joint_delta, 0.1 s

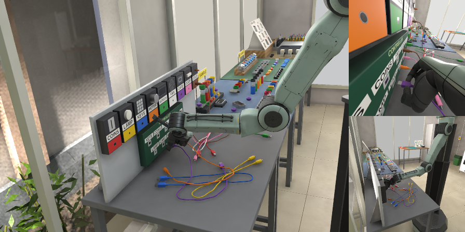R joints 36 22 67 -47 -76 122, 488 -487 896, 29 -40 -87, -77 -63 3, 4, tips 20 39 128, 25 69 130, 8 55 75, -14 52 67. Torso joints 781. Base. Camera 831 767 1550, -26 -89 -36, -95 31 -8

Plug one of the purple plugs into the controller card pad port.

R501503492500506501496t502507497i501491495m500500500r500500500 B500500500
